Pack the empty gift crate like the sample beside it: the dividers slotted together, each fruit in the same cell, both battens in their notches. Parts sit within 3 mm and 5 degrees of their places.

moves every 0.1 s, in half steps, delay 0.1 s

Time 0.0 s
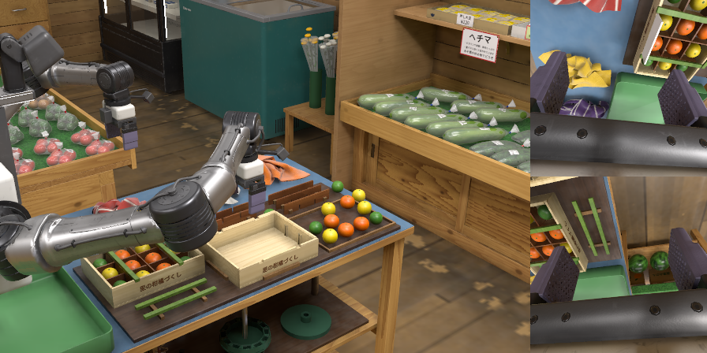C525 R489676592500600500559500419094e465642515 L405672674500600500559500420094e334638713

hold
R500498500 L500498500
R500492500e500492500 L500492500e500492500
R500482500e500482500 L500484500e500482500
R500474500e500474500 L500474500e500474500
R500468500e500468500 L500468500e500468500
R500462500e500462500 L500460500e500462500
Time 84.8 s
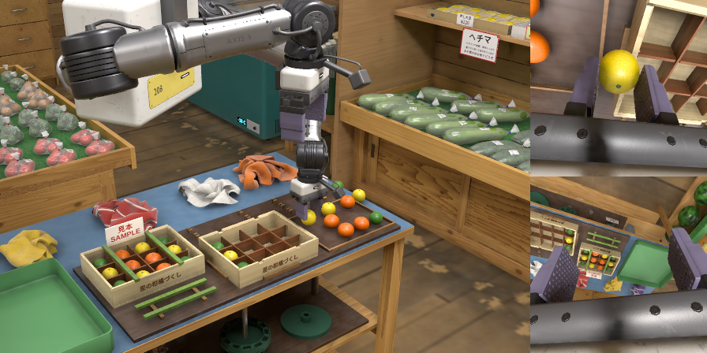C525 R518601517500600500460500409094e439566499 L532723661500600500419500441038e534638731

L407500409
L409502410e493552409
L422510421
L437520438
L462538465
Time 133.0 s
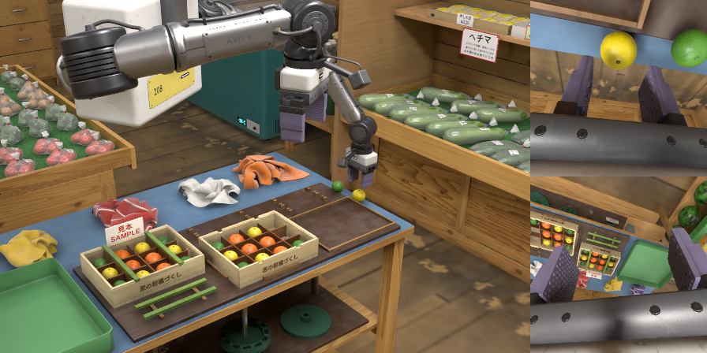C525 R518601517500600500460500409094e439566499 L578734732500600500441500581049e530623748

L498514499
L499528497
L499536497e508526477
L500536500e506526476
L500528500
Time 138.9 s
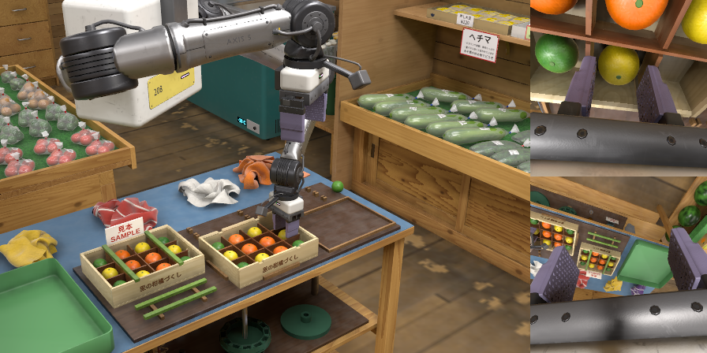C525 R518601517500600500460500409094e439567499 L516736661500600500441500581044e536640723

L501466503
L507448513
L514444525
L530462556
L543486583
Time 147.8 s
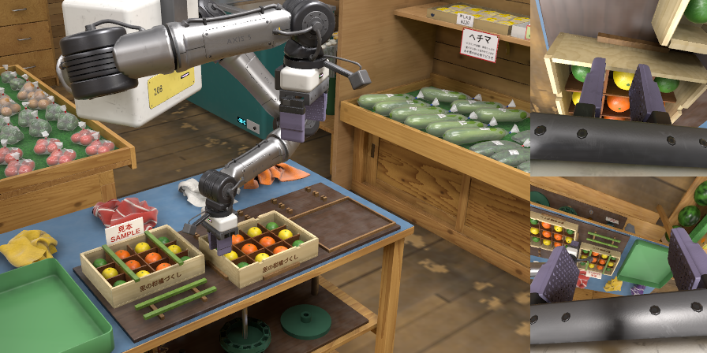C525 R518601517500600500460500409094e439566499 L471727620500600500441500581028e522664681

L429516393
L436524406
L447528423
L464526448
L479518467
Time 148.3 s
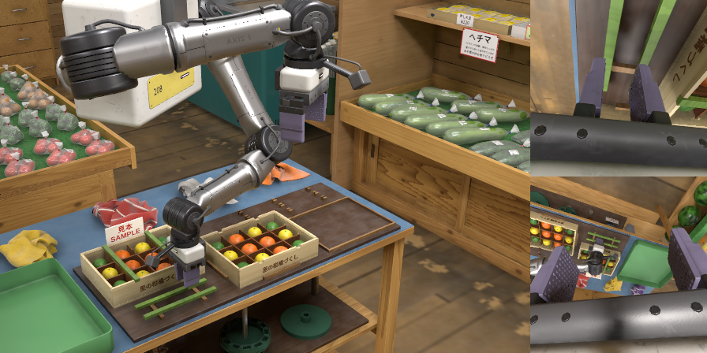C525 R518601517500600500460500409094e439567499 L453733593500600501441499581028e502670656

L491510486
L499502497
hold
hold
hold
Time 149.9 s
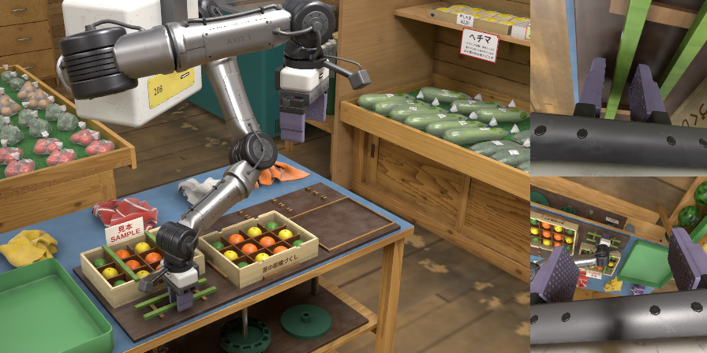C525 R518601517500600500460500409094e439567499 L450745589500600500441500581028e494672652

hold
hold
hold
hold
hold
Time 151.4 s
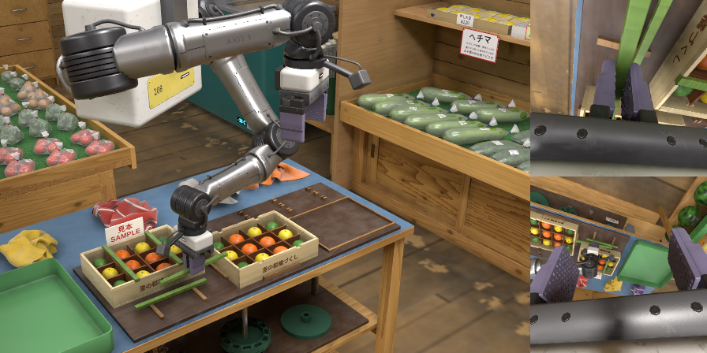C525 R518601517500600500460500409094e439567499 L461726601500600499430500572011e509669662

L584510598500424500500e532504629
L582508594501420498500
L582508590501420498500
L577508590500420500500
L578508592500420500500
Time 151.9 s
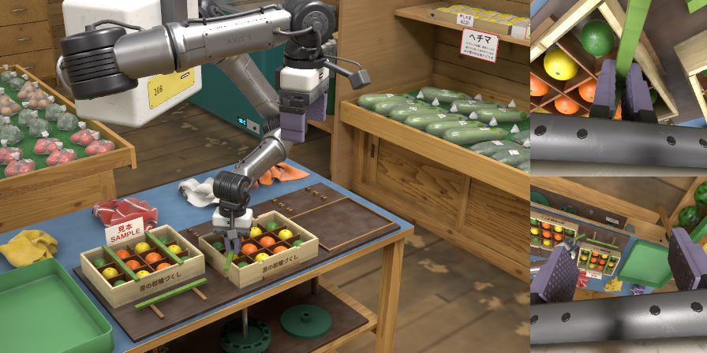C525 R518601517500600500460500409094e439567499 L483728626500600500400500508011e516669697

L582508594500422500500
L584508593500428500500
L577508587500442500500e500462588
L564506572501460498500
L547504549501478498500
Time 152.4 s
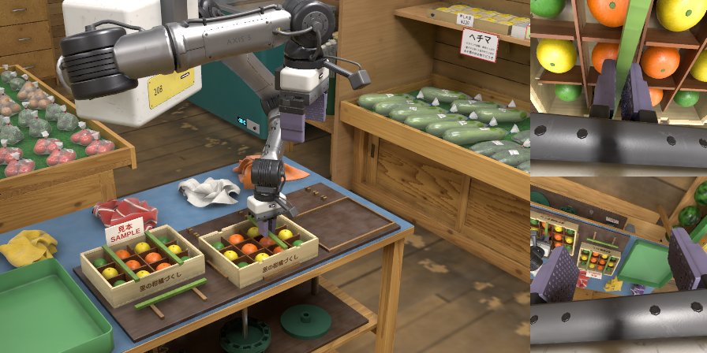C525 R518601517500600500460500409094e439567499 L505730651500600500415500447011e515662727

L525504531500492500500
L511502514500498500500
hold
L501500498
hold
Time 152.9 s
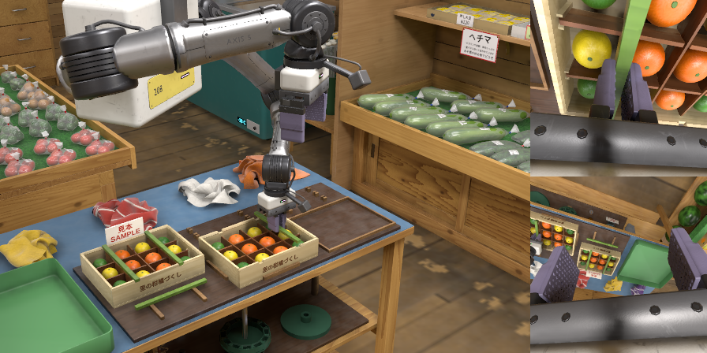C525 R518601517500600500460500409094e439567499 L510731657500600500419500441011e515658734

hold
hold
L500504500
L500510500
L500514500
L500514500
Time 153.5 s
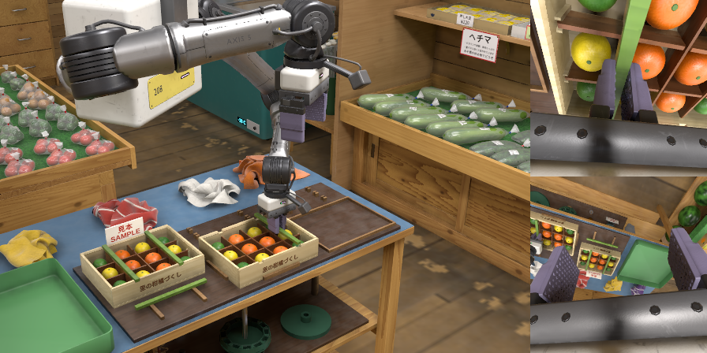C525 R518601517500600500460500409094e439567499 L510732656500600500419500441011e515659733

L500512500
L500508500
L500504500
L500502500
hold
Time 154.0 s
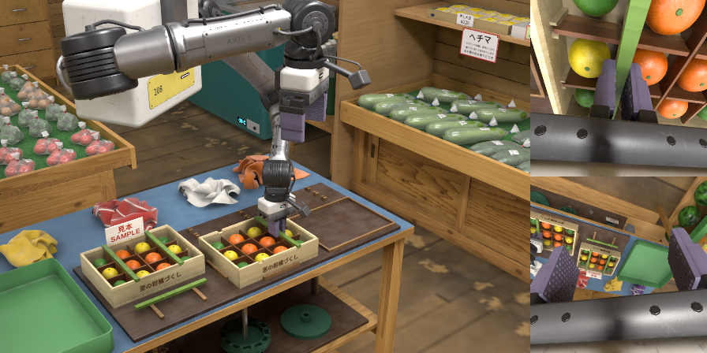C525 R518601517500600500460500409094e439567499 L510735656500600500419500441011e514660733

hold
L500500500500500500511
hold
hold
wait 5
L500482500
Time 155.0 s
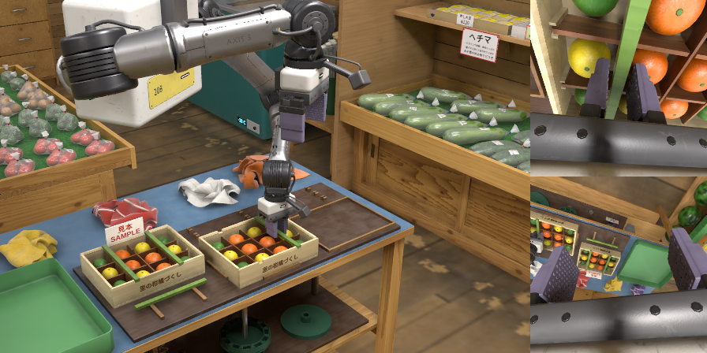C525 R518601517500600500460500409094e439567499 L510735656500600500419500441022e514660733

L496464498
L485452485500502500500
L465452468500508500506
L437472443500524500500
L415496424500542500500e500540421
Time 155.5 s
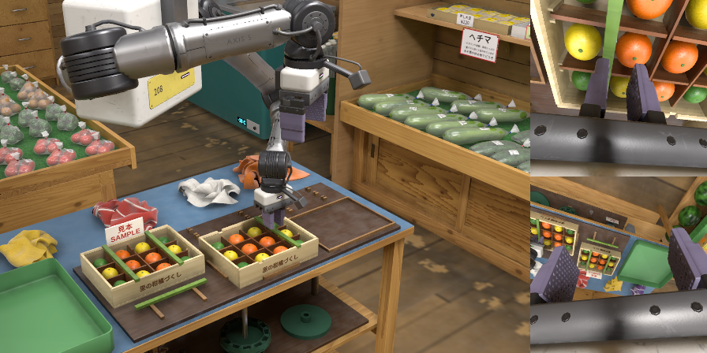C525 R518601517500600500460500409094e439567499 L506725653500600500418500443022e515659732

L403508414500560500500e501542399
L403508414500572500500
L404508416500580500500
L406508417500582500500
L406508415502582501500
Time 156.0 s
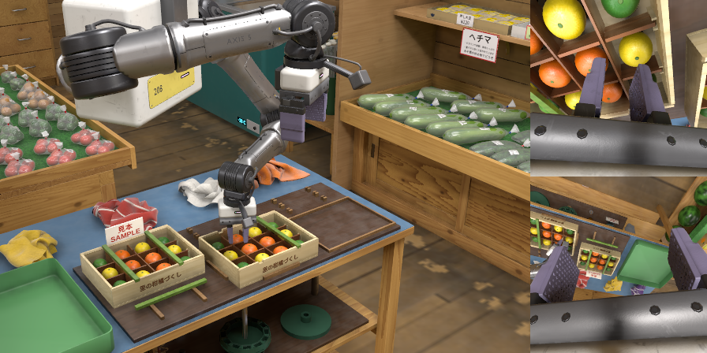C525 R518601517500600500460500409094e439566499 L481726631500600500400500497028e514670705

L406508415501582503500
L404512416499578502500e473504369
L406518417500572500500
L415524424500558500500
L429528436499544502500
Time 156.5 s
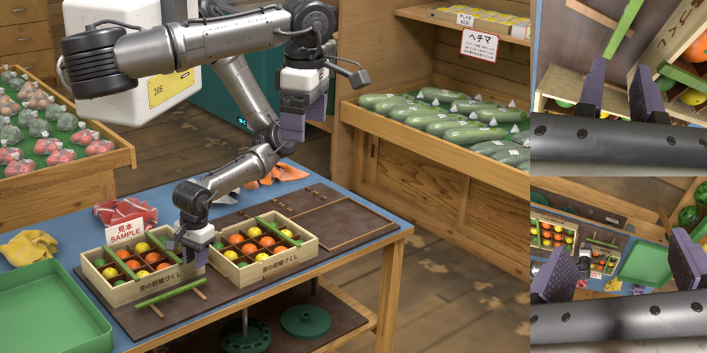C525 R518601517500600500460500409094e439567499 L456730609500600500424500565028e507672670

L450526458499526502500
L470518475500512500500
L488508489
L497502496
hold
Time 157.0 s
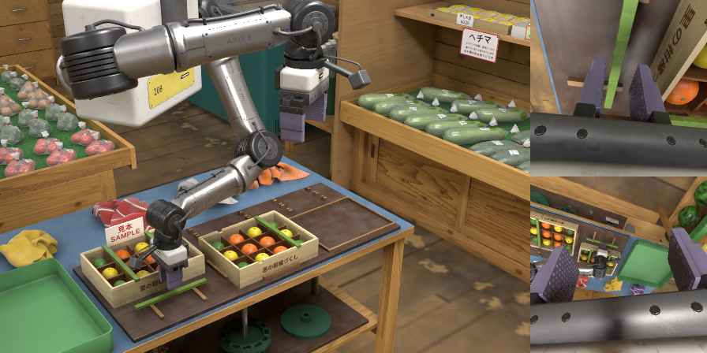C525 R518601517500600500460500409094e439567499 L443735598500600501441500581028e497673657

hold
hold
L500514500
L499530502
L499538502
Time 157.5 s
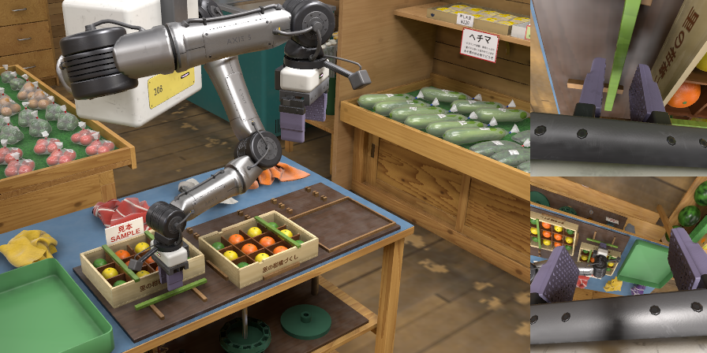C525 R518601517500600500460500409094e439567499 L443737598500600500441500581028e497673657

L499536502
L500526500
L500518500
hold
L500502500
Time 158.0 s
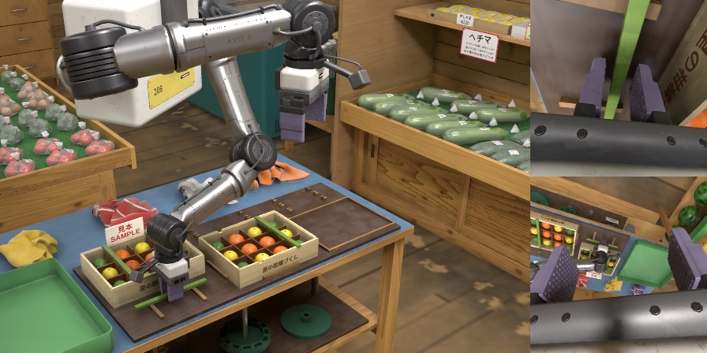C525 R518601517500600500460500409094e439567499 L443745598500600500441500581028e494675658

L500500500499500502472
hold
L500500500
hold
hold
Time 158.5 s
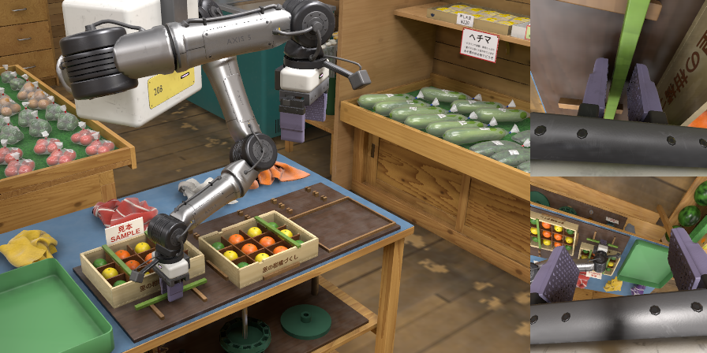C525 R518601517500600500460500409094e439567499 L443745598500600500441500581019e494675658

hold
hold
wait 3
L500482500
L500462500
L502440501e526484493
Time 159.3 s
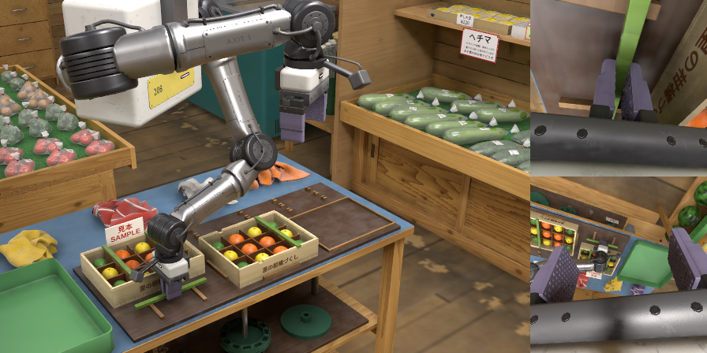C525 R518601517500600500460500409094e439567499 L443743598499600500441500581011e495675658

L506424505
L525432522501494498500
L545454544501482498500
L561480561500456500500
L567500566500432500500
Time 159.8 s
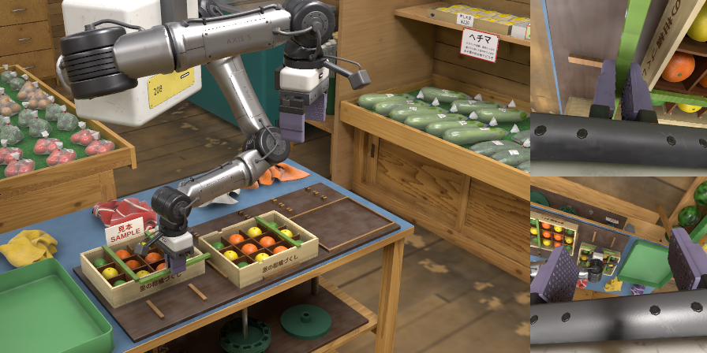C525 R518601517500600500460500409094e439566499 L448727603500600500436500577011e504671662

L564510563500420500500
L558510557500418500500
L556508554500418500500
L554508553500418500500e492508588
L555508555501418498500e492504586
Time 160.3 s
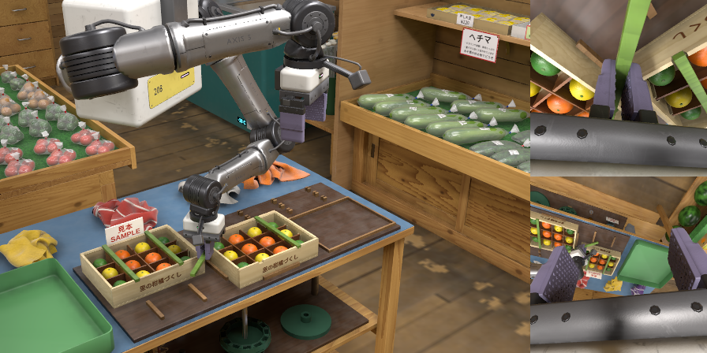C525 R518601517500600500460500409094e439566499 L465728619500600499401500517011e507675689

L557508555501420498500
L558508557500426500500
L558508557500436500500
L546506546500458500500
L530504529500482500500
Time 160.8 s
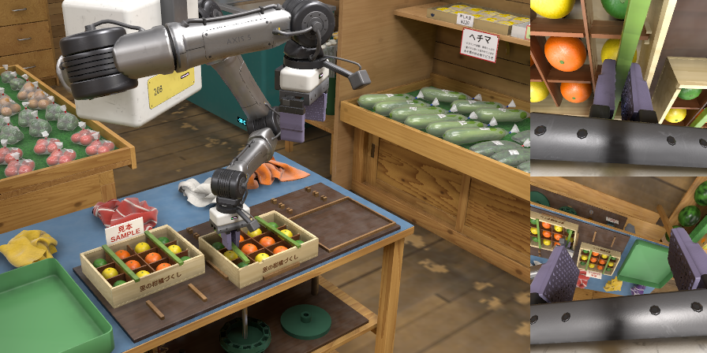C525 R518601517500600500460500409094e439567499 L481730634500600500414500448011e504675712

L514502512500494500500
hold
hold
hold
hold
L500506500
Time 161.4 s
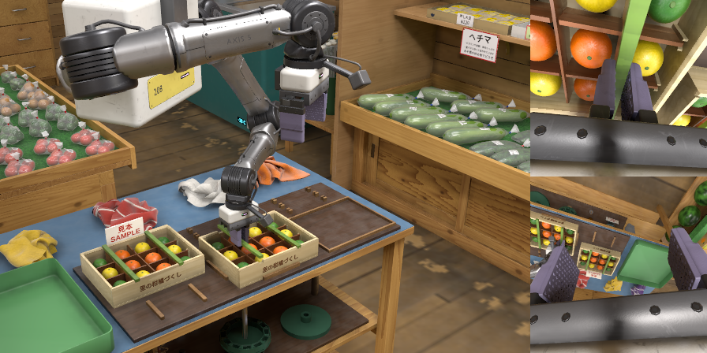C525 R518601517500600500460500409094e439567499 L485731638500600500419500441011e504673717

L500510500
L498514499
L498514499
L500512500
L499510502
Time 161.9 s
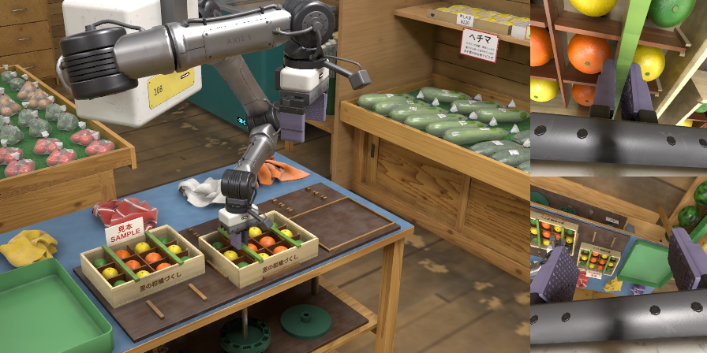C525 R518601517500600500460500409094e439567499 L484733638500600500419500441011e504674716

L500506500
L500502500
hold
hold
L500500500500500500511
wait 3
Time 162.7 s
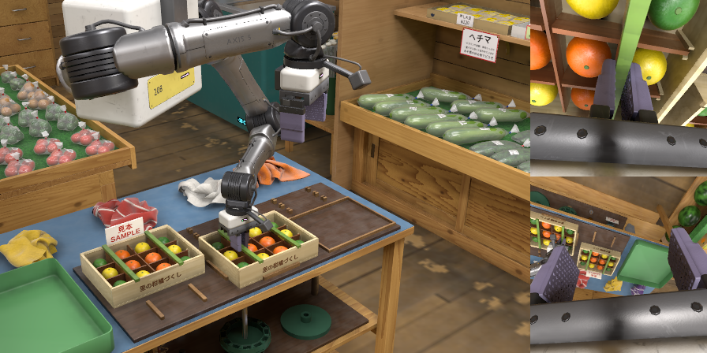C525 R518601517500600500460500409094e439567499 L484735638500600500419500441011e503674717

hold
hold
hold
hold
L500486500
L499470502500500500540
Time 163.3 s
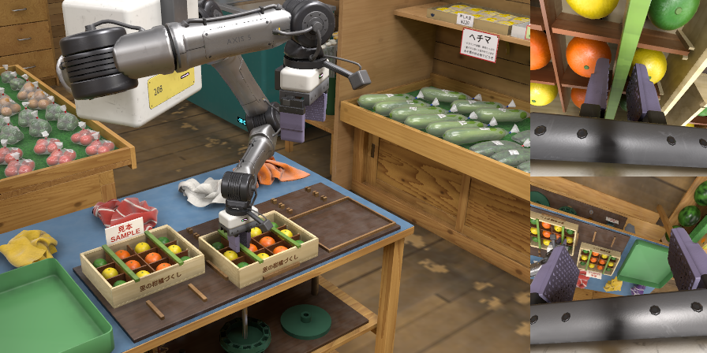C525 R518601517500600500460500409094e439567499 L484735638500600500419500441022e503674717

L499452511500500500540e518486509
L496440525500500500540e518482521
L492446554502500501540
L484458584502500501540
L480466604500500500540
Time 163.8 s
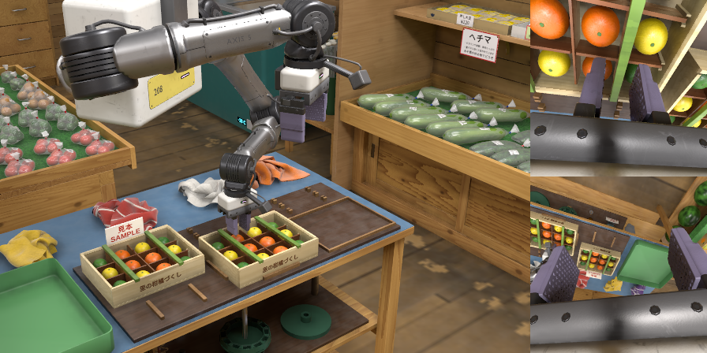C525 R518601517500600500460500409094e439567499 L484722644500600500419500441032e506670723

L481468605500500500540
L483472593500500500540
L485478573500500500535
L489484551
L495490531
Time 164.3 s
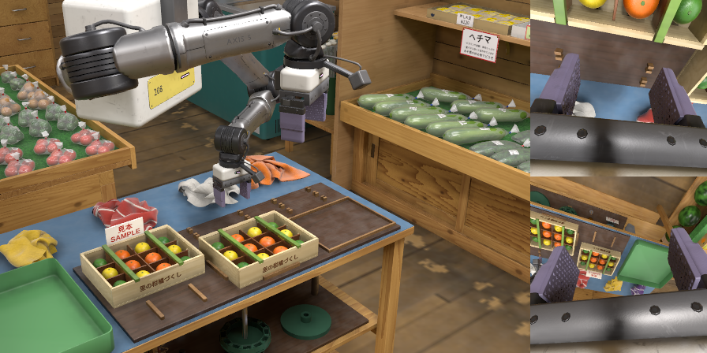C525 R518601517500600500460500409094e439567499 L479714669500600499419500441077e504657747

L497496514
hold
hold
hold
hold
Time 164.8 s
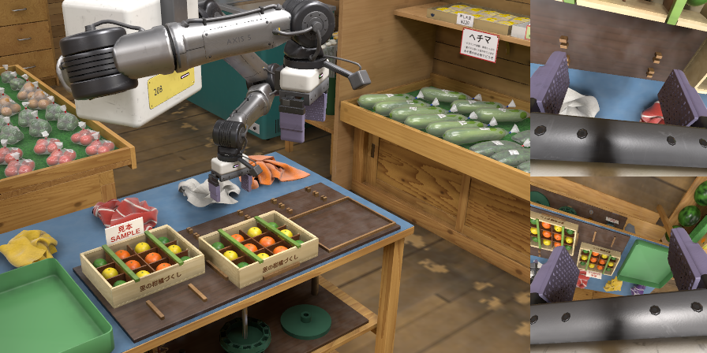C525 R518601517500600500460500409094e439567499 L478713673500600500419500441094e503654750

hold
hold
hold
hold
hold
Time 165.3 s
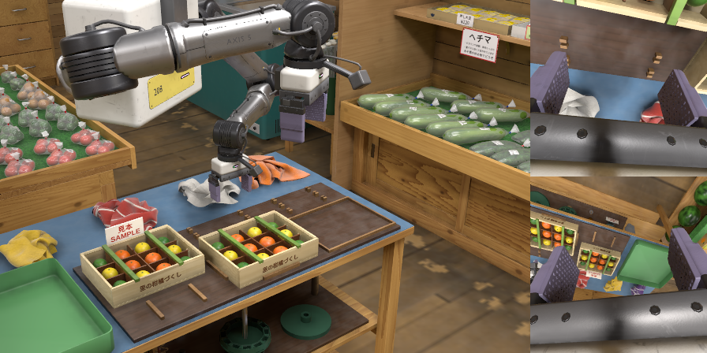C525 R518601517500600500460500409094e439567499 L478713673500600500419500441094e503654750

hold
hold
hold
hold
hold
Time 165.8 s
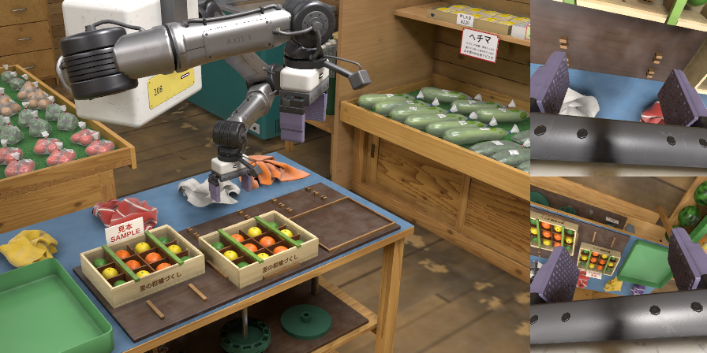C525 R518601517500600500460500409094e439567499 L478713673500600500419500441094e503654750

done
